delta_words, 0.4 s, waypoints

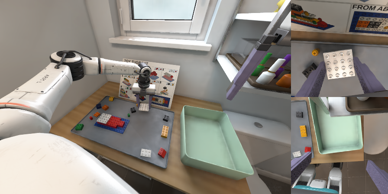R 281 156 161, 0 100 0, 85 0 -52, 128. L -9 470 462, 0 100 0, 99 0 -13, 63. Base. Head 31 40. Camera 514, 0 64 77, 100 0 0

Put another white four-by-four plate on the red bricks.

R right 0 L left 48 up 60 near 29 ccw 18 close 12 B500500500
